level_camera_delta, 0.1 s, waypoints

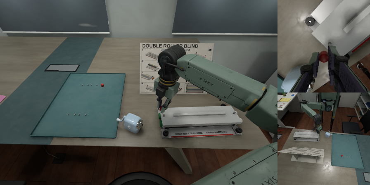R 106 469 386, -1 100 0, 74 1 -67, 16. Base. Head 2 45. Camera 1347, 0 70 71, 100 0 0

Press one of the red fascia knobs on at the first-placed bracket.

R512498493499500500484 B500500500 E501500
